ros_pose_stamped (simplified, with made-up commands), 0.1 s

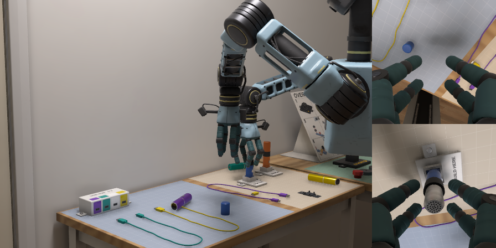R 414 -264 80, 0 0 -100, -82 57 0, 35, tips 19 -25 131, 19 26 131, -19 26 131, -19 -25 131. L 404 -1 171, 0 0 -100, 13 -99 0, 29, tips 19 22 131, 19 -23 131, -19 -23 131, -19 23 131. Base. Camera -50 1586 536, 34 -92 -17, -94 -35 1
right_pose: {position: {x: 0.4138, y: -0.2643, z: 0.0796}, orientation: {x: -0.466, y: 0.885, z: -0.001, w: 0.001}}
right_gripper: {position: 0.0353}
right_thumb: {thumb_x: 0.0187, thumb_y: -0.0254, thumb_z: 0.1313}
right_index: {index_x: 0.0186, index_y: 0.0261, index_z: 0.1312}
right_middle: {middle_x: -0.0186, middle_y: 0.0260, middle_z: 0.1313}
right_ring: {ring_x: -0.0186, ring_y: -0.0255, ring_z: 0.1312}
left_pose: {position: {x: 0.4036, y: -0.0007, z: 0.1707}, orientation: {x: 0.998, y: 0.065, z: 0.002, w: 0.002}}
left_gripper: {position: 0.0294}
left_thumb: {thumb_x: 0.0186, thumb_y: 0.0225, thumb_z: 0.1306}
left_index: {index_x: 0.0186, index_y: -0.0232, index_z: 0.1310}
left_middle: {middle_x: -0.0186, middle_y: -0.0230, middle_z: 0.1306}
left_ring: {ring_x: -0.0186, ring_y: 0.0230, ring_z: 0.1305}
base: {forward: 0.0000, left: 0.0000, turn_left: 0.000}

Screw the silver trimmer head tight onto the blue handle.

right_pose: {position: {x: 0.4066, y: -0.2573, z: 0.0798}, orientation: {x: -0.682, y: 0.731, z: 0.000, w: 0.001}}
right_gripper: {position: 0.0282}
right_thumb: {thumb_x: 0.0187, thumb_y: -0.0184, thumb_z: 0.1313}
right_index: {index_x: 0.0186, index_y: 0.0201, index_z: 0.1312}
right_middle: {middle_x: -0.0186, middle_y: 0.0190, middle_z: 0.1313}
right_ring: {ring_x: -0.0186, ring_y: -0.0195, ring_z: 0.1312}
left_pose: {position: {x: 0.4034, y: -0.0008, z: 0.1707}, orientation: {x: 0.998, y: 0.065, z: 0.002, w: 0.002}}
left_gripper: {position: 0.0297}
left_thumb: {thumb_x: 0.0187, thumb_y: 0.0225, thumb_z: 0.1305}
left_index: {index_x: 0.0186, index_y: -0.0230, index_z: 0.1310}
left_middle: {middle_x: -0.0186, middle_y: -0.0232, middle_z: 0.1306}
left_ring: {ring_x: -0.0186, ring_y: 0.0231, ring_z: 0.1305}
base: {forward: -0.0002, left: 0.0001, turn_left: 0.000}
